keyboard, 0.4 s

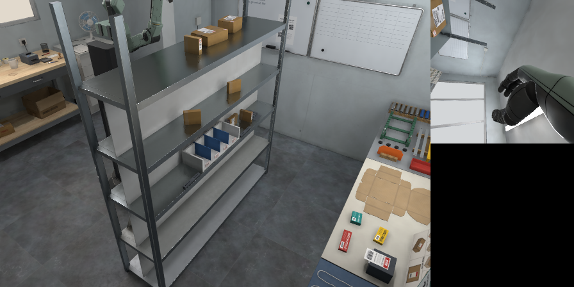R -75 325 2058, 88 20 -43, 47 -47 75, 47, tips 20 23 149, 31 89 150, 8 89 150, -13 49 79. Base. Camera 1440, 0 58 81, 100 -1 0

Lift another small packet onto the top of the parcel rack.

> f33 w1 x1
